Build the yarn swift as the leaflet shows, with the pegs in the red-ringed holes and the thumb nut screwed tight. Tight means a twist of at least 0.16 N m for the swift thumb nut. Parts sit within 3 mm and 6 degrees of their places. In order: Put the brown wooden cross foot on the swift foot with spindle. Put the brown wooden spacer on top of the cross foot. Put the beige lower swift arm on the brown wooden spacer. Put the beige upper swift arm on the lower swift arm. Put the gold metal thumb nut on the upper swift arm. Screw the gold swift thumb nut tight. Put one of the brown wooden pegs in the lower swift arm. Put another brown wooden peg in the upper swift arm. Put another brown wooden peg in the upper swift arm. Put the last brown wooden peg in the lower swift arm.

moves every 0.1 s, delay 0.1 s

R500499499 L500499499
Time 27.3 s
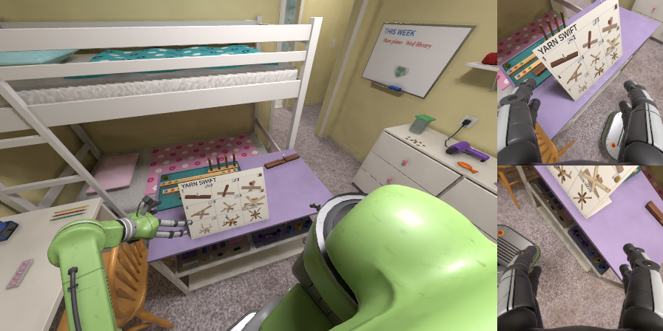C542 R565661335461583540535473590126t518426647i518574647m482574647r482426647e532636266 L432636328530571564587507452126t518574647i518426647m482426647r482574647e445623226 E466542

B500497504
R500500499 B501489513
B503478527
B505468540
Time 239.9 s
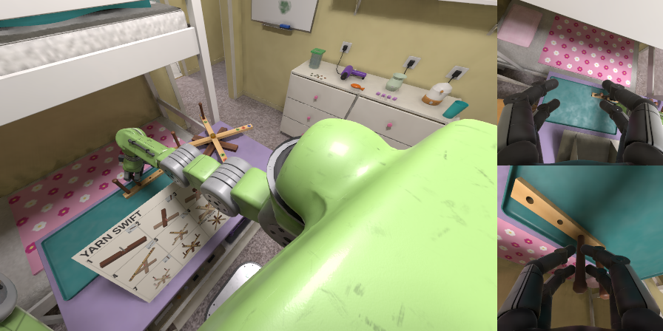C552 R366668361458590497509500400005t518487646i518508647m482515647r482485647e457596321 L337572305456582537546485587065t518540646i518459646m482459647r482541646e411568242 E450552

Rt500504501
Rt500504500
Rt500505500
Rt500503498i500493497m500493498r500507498
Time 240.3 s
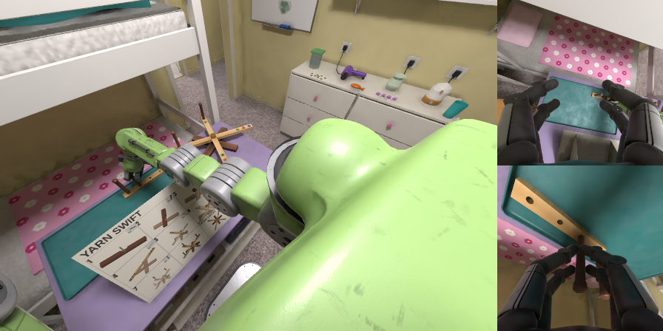C552 R366668361458590497509500400000t518493647i518506647m482515647r482485647e457596321 L337572305456582537546485587065t518540646i518459646m482459647r482541646e411568242 E450552

hold
R503498498t500504498i500491497m500492498r500508498
R502493498
R502486498
R502475498i500493497
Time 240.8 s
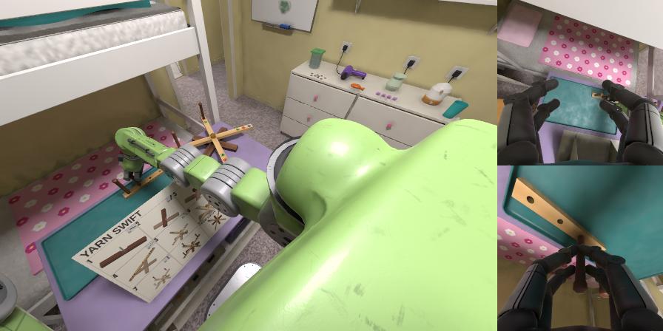C552 R366665361458590497509500400000t518492647i518504647m482514647r482486647e457597321 L337572305456582537546485587065t518540646i518459646m482459647r482541646e411568242 E450552

R503469498
R503469498t500504498i500494497
R503476498
R502487499
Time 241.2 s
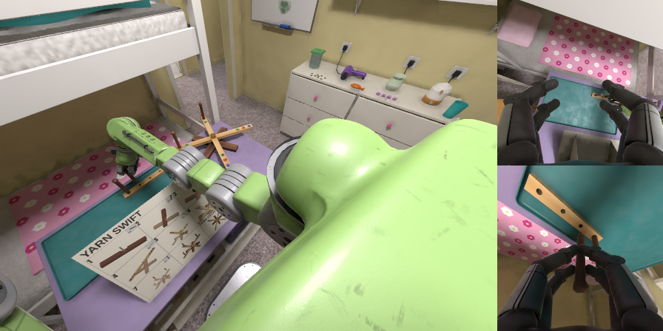C552 R366655361457590497508501400000t518492647i518504647m482514647r482486647e458597320 L337572305456582537546485587065t518540646i518459646m482459647r482541646e411568242 E450552

Rt500503498
R502498499
hold
Ri500495497
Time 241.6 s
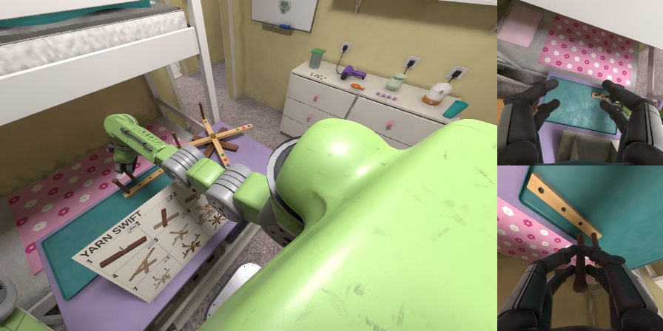C552 R367653361458590497509500400000t518491646i518504647m482514647r482486647e458596320 L337572305456582537546485587065t518540646i518459646m482459647r482541646e411568242 E450552

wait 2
Ri500495498
R503499499
hold
Rt500503499i500495498
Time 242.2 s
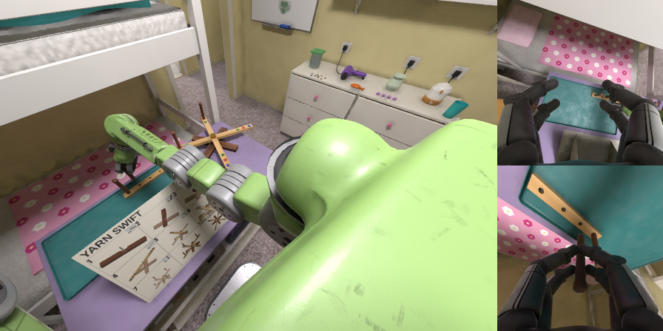C552 R367653361458590497509500400000t518492646i518504647m482514647r482486647e458597320 L337572305456582537546485587065t518540646i518459646m482459647r482541646e411568242 E450552

hold
R502499498
R505498500500501500500
R510497505500503500500i500496498
R519496512501506500500t500502498
R528493520501509500500
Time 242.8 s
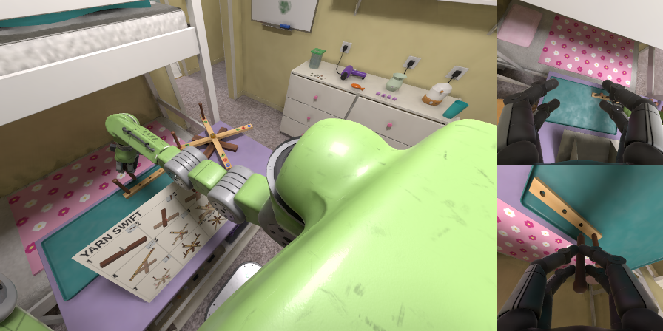C552 R369652363457590498506500400000t518492646i518504647m482514647r482486647e461600320 L337572305456582537546485587065t518540646i518459646m482459647r482541646e411568242 E450552

R537491527501512500500
R543488534501514500500
R546487537501515500500
R546485538501516500500
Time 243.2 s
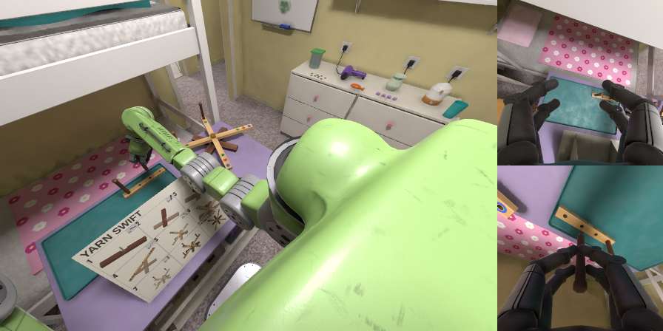C552 R382649374458590506490502401000t518491646i518504646m482514647r482486647e468606322 L337572305456582537546485587065t518540646i518459646m482459647r482541646e411568242 E450552

R546485539501515500500
R546485539501515499500
R547487539500515499500
R548488539500515499500
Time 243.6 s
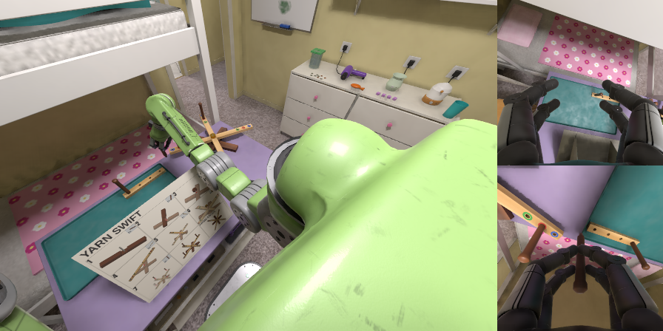C552 R404642393461590518466503406000t518491646i518504646m482514647r482486647e479608327 L337572305456582537546485587065t518540646i518459646m482459647r482541646e411568242 E450552

R549490539500515499500
R549492538501515499500
R549494537501515500500
R549495536500515500500
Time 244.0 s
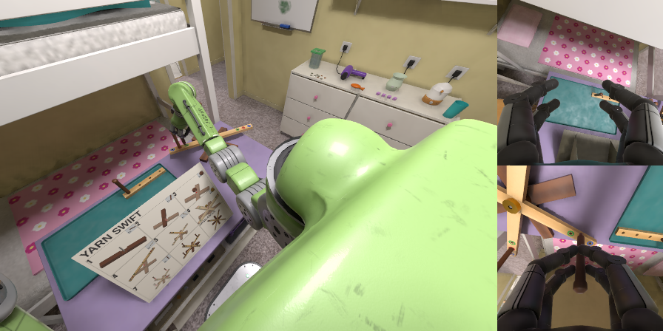C552 R425639410466590526446504416000t518491646i518504646m482514647r482486647e488607333 L337572305456582537546485587065t518540646i518459646m482459647r482541646e411568242 E450552

R550498535500514500500
R551500535500514500500
R552502535500515500500
R552504533500515500500
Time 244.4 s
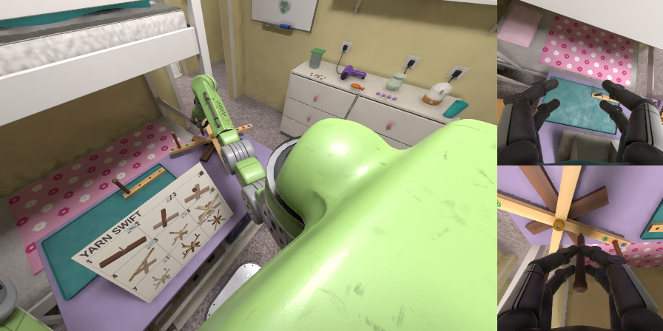C552 R446638426472590532429503429000t518491646i518504646m482514647r482486647e496605339 L337572305456582537546485587065t518540646i518459646m482459647r482541646e411568242 E450552

R552506532500514500500
R552508532500514500500
R552510531501514500500
R552513529501514501500
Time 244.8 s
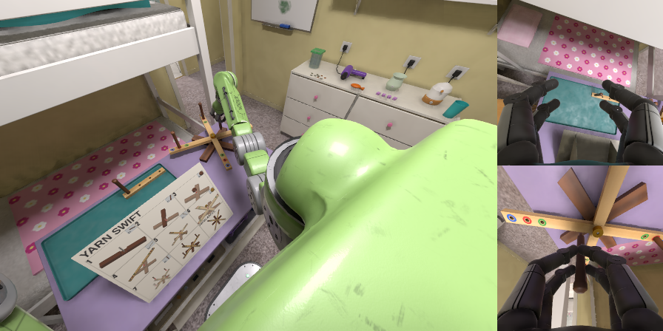C552 R466641439478591535418502443000t518491646i518504646m482514647r482486647e502602344 L337572305456582537546485587065t518540646i518459646m482459647r482541646e411568242 E450552

R549514526500514501500
R544514523500512501500
R534512517501509500500
R523510510501506500500
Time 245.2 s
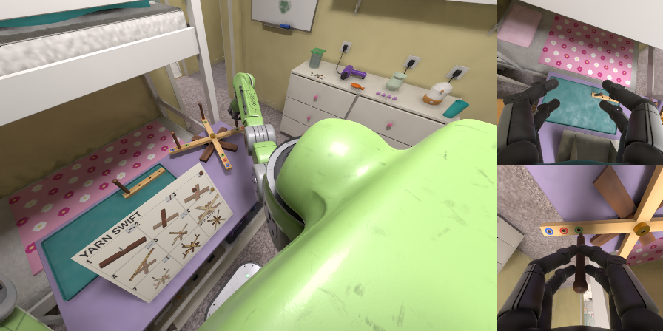C552 R489649452484591539408500462000t518491646i518504646m482514647r482486647e511598351 L337572305456582537546485587065t518540646i518459646m482459647r482541646e410568242 E450552

R512505504501504500500
R504501500
hold
R500499498
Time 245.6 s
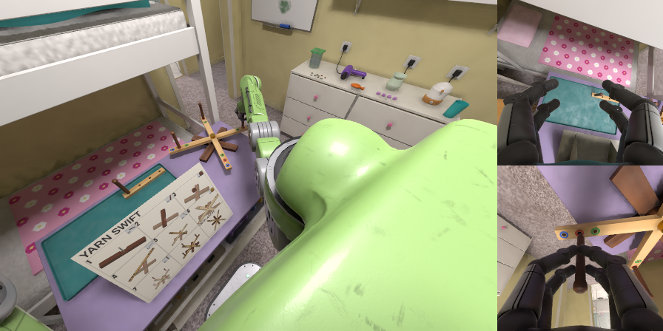C552 R493651454486591540406500466000t518491646i518504646m482514647r482486647e513598352 L337572305456582537546485587065t518540646i518459646m482459647r482541646e410568242 E450552

hold
hold
hold
hold
R498498497i500497498
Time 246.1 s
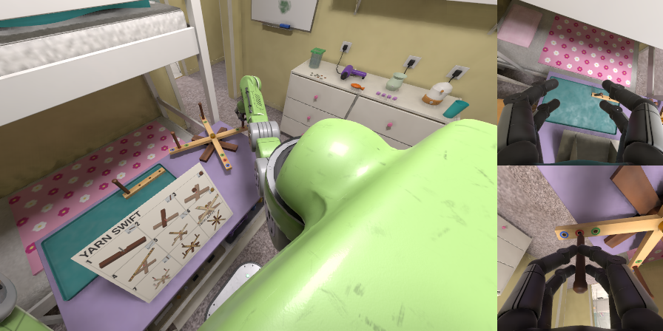C552 R493651454486590540406500466000t518491646i518504646m482514647r482486647e513598352 L337572305456582537546485587065t518540646i518459646m482459647r482541646e411568242 E450552

Rt500502499
hold
hold
R500502499501500499500e498503502 Le499499501
R500505500501500498500
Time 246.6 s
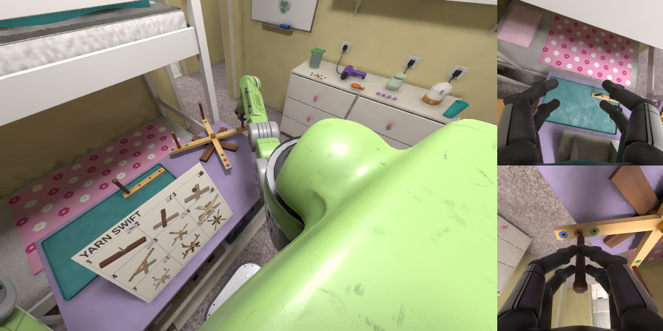C552 R493651454486590540406500466000t518491646i518504646m482514647r482486647e512599352 L337572305456582537546485587065t518540646i518459646m482459647r482541646e411568242 E450552

R500507500
R500507499
R500508498
R500507497
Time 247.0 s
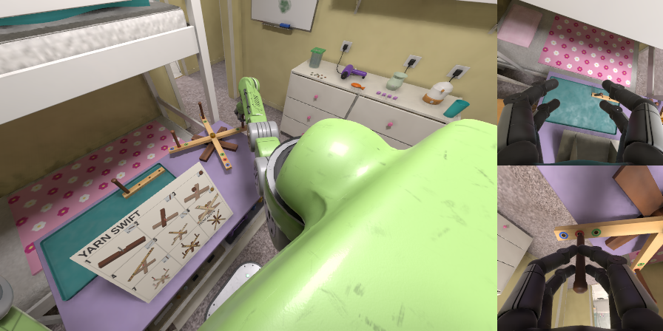C552 R493653455487590541406502466000t518491646i518504646m482514647r482486647e512598352 L337571305456582537546485587065t518540646i518459646m482459647r482541646e411567242 E450552

R500504497
R501503496
hold
R500500498500501500500
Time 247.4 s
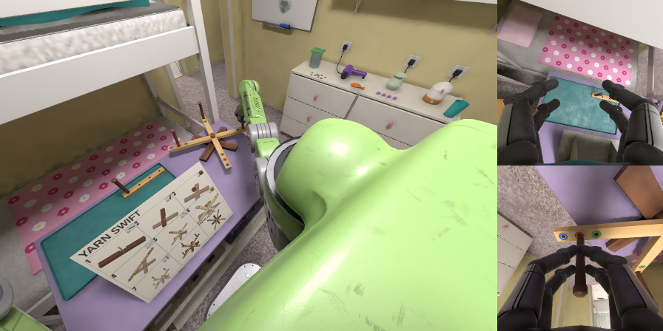C552 R493656455487590541406502466000t518491646i518504646m482514647r482486647e512600352 L337571305456582537546485587065t518540646i518459646m482459647r482541646e411567242 E450552

R500499498
hold
hold
hold
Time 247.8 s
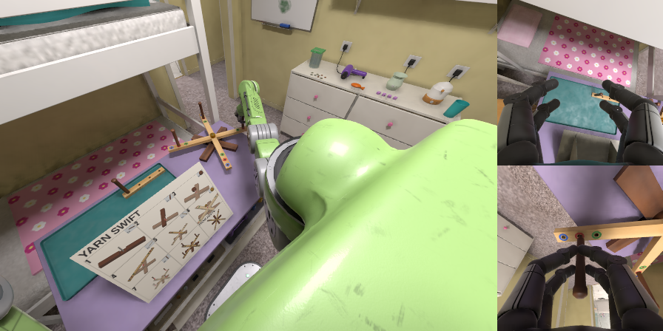C552 R493656455488590541406502467000t518491646i518504646m482513647r482487647e512600352 L337571305456582537546485587065t518540646i518459646m482459647r482541646e411567242 E450552

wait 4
R500495498
R500492498
R500489498
R501487498
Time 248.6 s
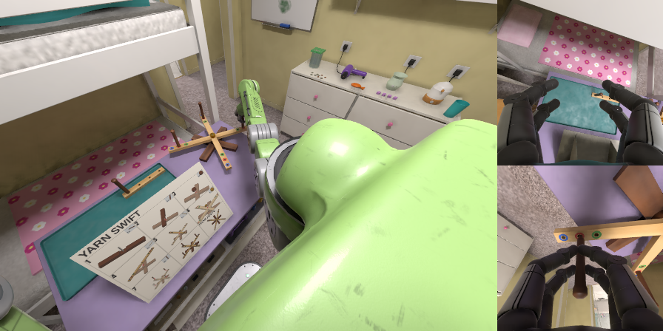C552 R493654454488590541406502467000t518491646i518504646m482512647r482488647e512599352 L337571305456582537546485587065t518540646i518459646m482459647r482541646e411567242 E450552

R501487498r500505498
R500490498
R500494498t500503499
hold
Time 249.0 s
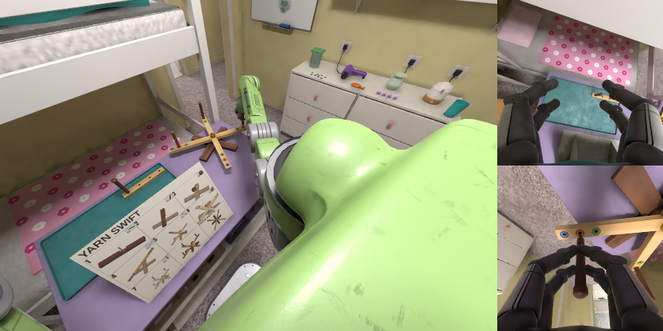C552 R493650454488590541406502467000t518491646i518504646m482512647r482488647e512598352 L337571305456582537546485587065t518540646i518459646m482459647r482541646e411567242 E450552

hold
Ri500496499
R500498498t500502499
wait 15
R502502498501500501500
R503506497502500501500
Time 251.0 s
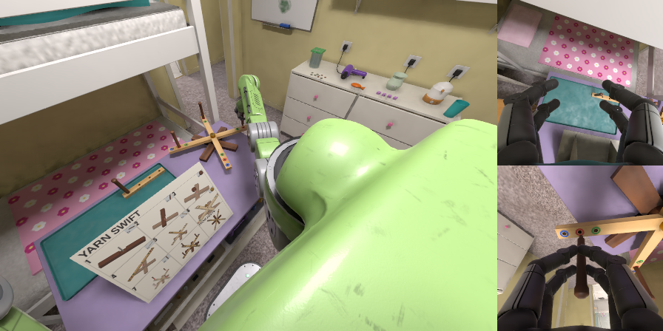C552 R493650455488590541406502467000t518491646i518504646m482513647r482487647e512599352 L337571305456582537546485587065t518540646i518459646m482459647r482541646e411567242 E450552

R504509497
R503509498501500501500
R501508498
R500508498
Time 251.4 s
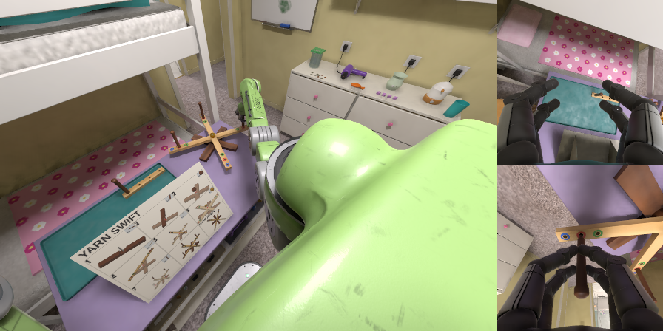C552 R494654454486589543406501467000t518491646i518504646m482513647r482487647e513602351 L337571305456582537546485587065t518540646i518459646m482459647r482541646e411567242 E450552

R500506498
R500505498
hold
hold
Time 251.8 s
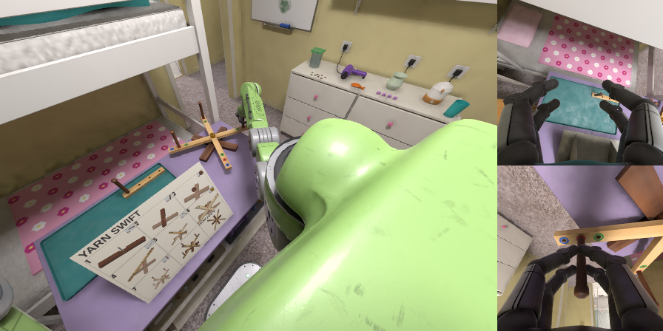C552 R494657454486589543406501467000t518491646i518504646m482513647r482487647e513602350 L337571305456582537546485587065t518540646i518459646m482459647r482541646e411567242 E450552

hold
hold
hold
hold
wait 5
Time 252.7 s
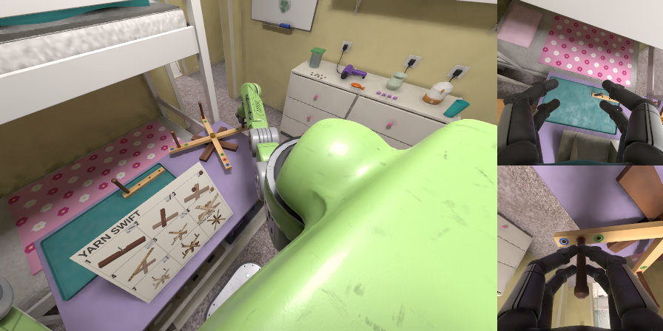C552 R494657454486589543406501467000t518491645i518504646m482513647r482487647e513603350 L337571305456582537546485587065t518540646i518459646m482459647r482541646e411567242 E450552

hold
hold
hold
hold
hold
hold
hold
Ri500497498
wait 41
Rt500498500i500502500m500499498r500501498
Rt500486501i500516502m500509500r500491500
Rt500477501i500527501m500516500r500483500
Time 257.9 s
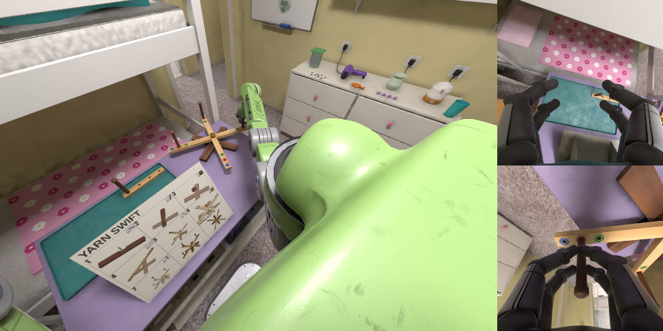C552 R494657454486589543406501467000t518490646i518505646m482513647r482487647e513603350 L337571305456582537546485587065t518540646i518459646m482459647r482541646e411567242 E450552

Rt500480500i500525500m500516500r500484500
Rt500490500m500511500r500489500
Ri500506500
hold
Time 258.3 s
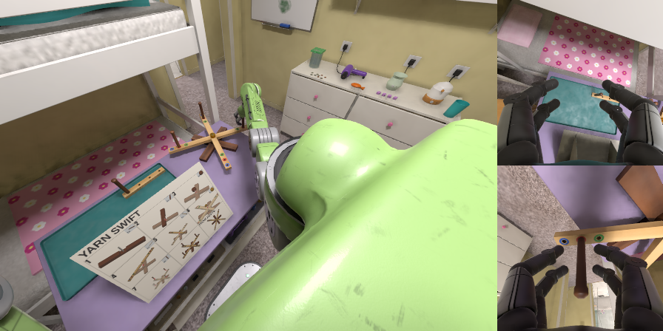C552 R494657454486589543406501467047t518468646i518531647m482529647r482471646e513603350 L337571305456582537546485587065t518540646i518459646m482459647r482541646e411567242 E450552

hold
Rt500501500
Ri500499500
Rt500501500
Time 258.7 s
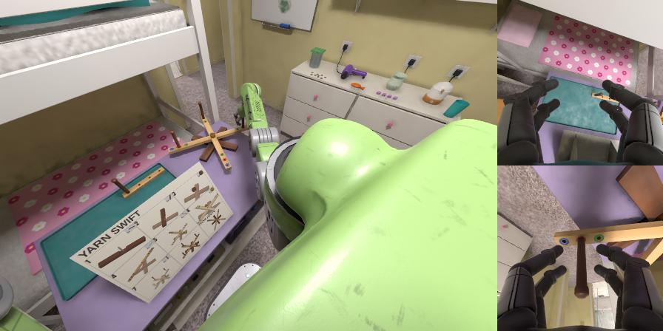C552 R494657454486589543406501467049t518468647i518532647m482531647r482469647e513603350 L337571305456582537546485587065t518540646i518459646m482459647r482541646e411567242 E450552

Rt500501500
hold
hold
R502493493
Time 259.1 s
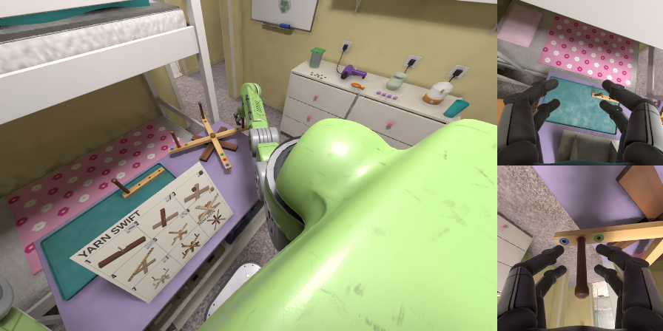C552 R494657454486589543406501467047t518469647i518532647m482531647r482469647e513603350 L337571305456582537546485587065t518540646i518459646m482459647r482541646e411567242 E450552

R503487488
R503483486
R502484484500499500500
R496486478501497499500
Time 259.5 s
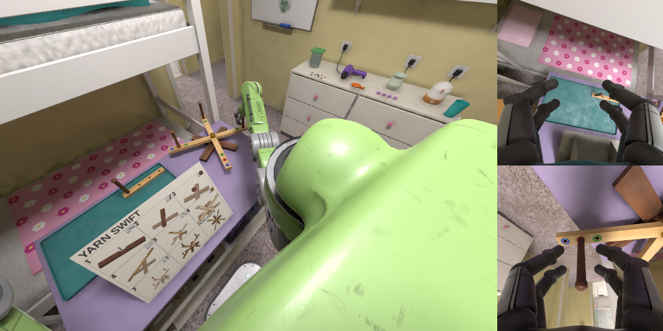C552 R495652450486589543406502467047t518469647i518532647m482531647r482469647e514607346 L337571305456582537546485587065t518540646i518459646m482459647r482541646e411567242 E450552

R488488471503495498500
R478487462504493498500
R470485454504491498500
R463485450504490498500
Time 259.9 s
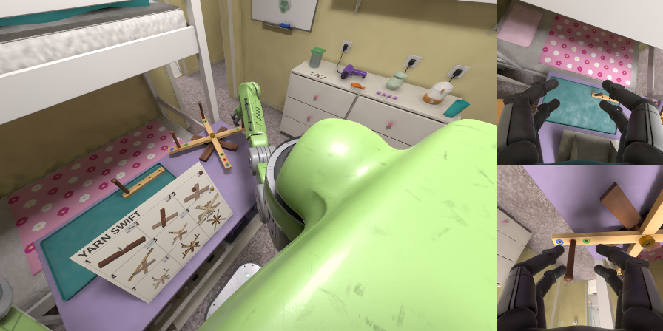C552 R489647437485587546409506460047t518469647i518532647m482531647r482469647e511617333 L337571305456582537546486587065t518540646i518459646m482459647r482541646e410567242 E450552

R459487450504489499500
R456489453503489499500
R453491455502489500500
R450493457501488501500
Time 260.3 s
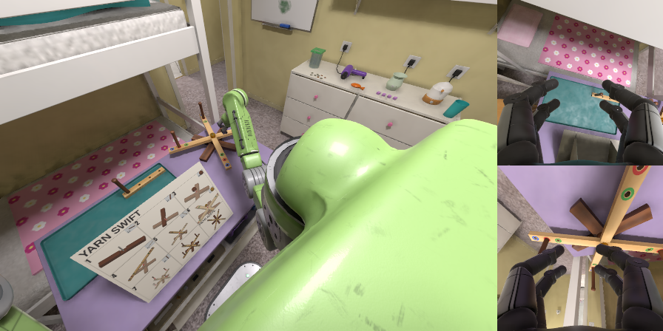C552 R471642418480585549416510447047t518469647i518532647m482531647r482469647e507623320 L337571305456582537546485587065t518540646i518459646m482459647r482541646e411567243 E450552

R448495459501488501500
R447497462500488501500
R446500464499488501500
R445501465499488501500
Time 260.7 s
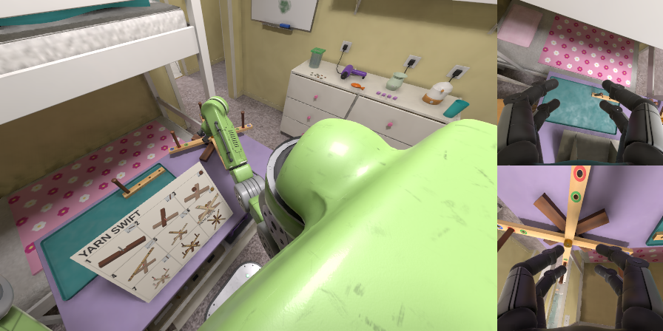C552 R452640403472584547424511436047t518469647i518532647m482531647r482469647e502625314 L337571305456582537546485587065t518540646i518459646m482459647r482541646e411567242 E450552

R445503466498488501500
R445504467498488501500
R445506468498488501500
R446508468497488501500
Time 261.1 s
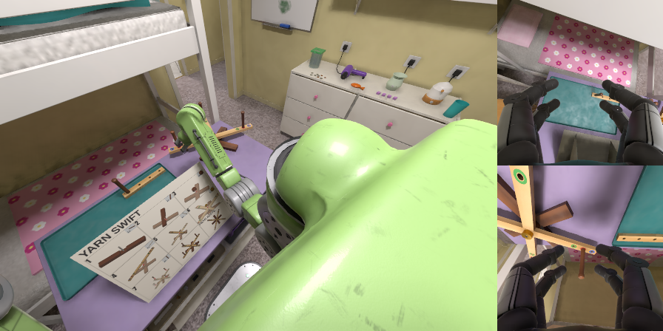C552 R425642387463585539438509422047t518469647i518532647m482531647r482469647e493623310 L337571305456582537546485587065t518540646i518459646m482459647r482541646e411567242 E450552

R447508468497488500500
R447509468497488500500
R447509468497488499500
R448510467497488499500
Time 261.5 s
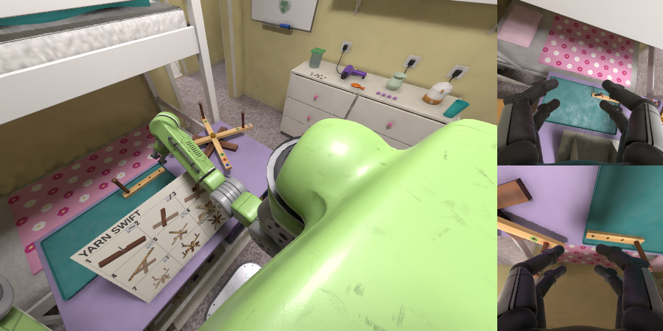C552 R405646375459586529451506413047t518469647i518532647m482531647r482469647e485621310 L337571305456582537546485587065t518540646i518459646m482459647r482541646e411567242 E450552

R449511467497487499500
R450512466497487499500
R452512466497488498500
R457511468498489498500
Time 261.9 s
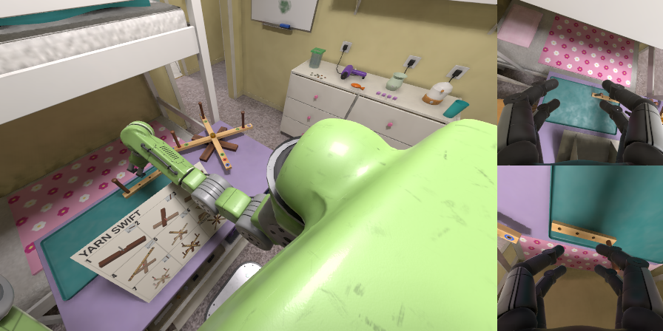C552 R380652359457589516469502405047t518469647i518532647m482531647r482469647e469613309 L337571305456582537546485587065t518540646i518459646m482459647r482541646e411567242 E450552

R464509472498490498500
R475507479498493499500
R485504487499496500500
R494502494
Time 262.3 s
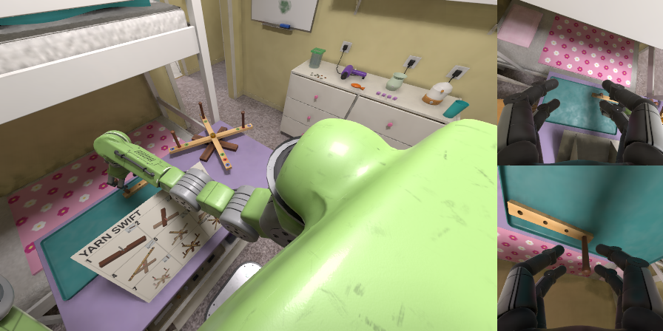C552 R367656349458591509481500402047t518469647i518532647m482531647r482469647e462607308 L337571305456582537546485587065t518540646i518459646m482459647r482541646e411567242 E450552

hold
hold
hold
R501499500
